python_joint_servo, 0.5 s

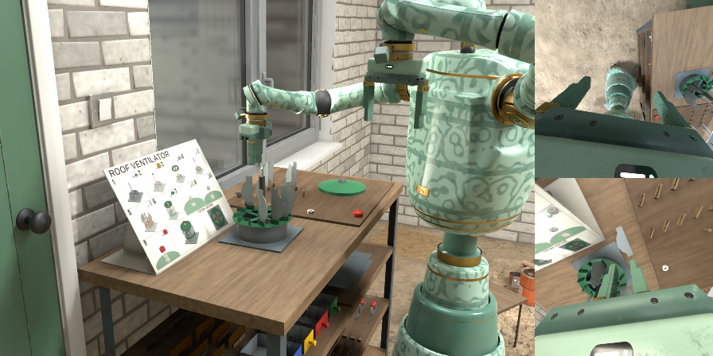R joints 67 48 -53 82 113 -129 -54, 527 -364 204, 2 -4 -100, -81 -58 1, 22. L joints 133 50 -105 102 -106 124 -147, 422 260 433, 0 0 -100, 43 -90 0, 110. Torso joints 407. Base. Camera 1010 1202 621, -30 -91 -28, -95 32 0
right.servo_j([1.172, 0.831, -0.931, 1.429, 1.977, -2.243, -0.939])
right.gripper.move(0.022)
left.servo_j([2.316, 0.874, -1.832, 1.781, -1.857, 2.165, -2.566])
left.gripper.move(0.110)
torso.move(0.407)
base.move(0.000, 0.000, 0.000)

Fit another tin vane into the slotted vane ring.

right.servo_j([0.928, 1.196, -0.831, 1.577, 1.972, -2.008, -0.997])
